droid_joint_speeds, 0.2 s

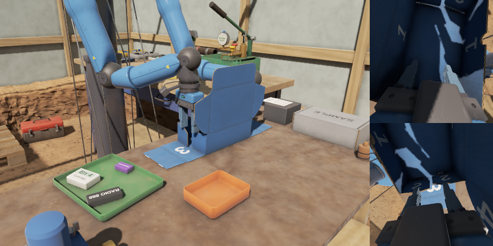R joints -17 15 96 0 -110 -62, 498 -91 84, 1 0 -100, 98 -20 1, 54. L joints 1 19 71 36 -95 -98, 529 95 22, -8 -59 -80, -99 15 -1, 62. Torso joints 728. Base. Camera 1081 -767 440, -62 70 -36, 75 66 0

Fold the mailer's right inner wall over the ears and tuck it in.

[0.35, -0.17, 0.47, 0.00, -0.24, 0.87, 0.85, 0.01, 0.01, -0.01, 0.01, -0.01, 0.01, 0.52, -0.001, 0.000, 0.000, 0.00]
